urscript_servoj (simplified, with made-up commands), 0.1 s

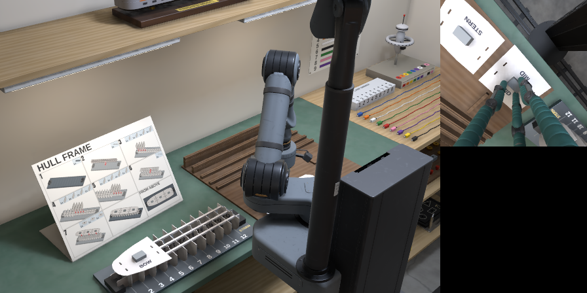R joints -47 101 34 125 -6 23 -149, 350 -136 43, 1 -1 -100, -100 1 -1, 32. Torso joints 809. Base. Camera -621 943 1125, 64 -55 -53, -65 -76 1
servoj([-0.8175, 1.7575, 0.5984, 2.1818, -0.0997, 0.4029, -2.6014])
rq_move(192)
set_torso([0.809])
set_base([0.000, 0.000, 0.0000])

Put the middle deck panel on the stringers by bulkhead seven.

servoj([-0.8652, 1.7270, 0.5137, 2.2263, -0.1164, 0.4528, -2.5339])
rq_move(201)
set_base([0.000, 0.000, 0.0001])
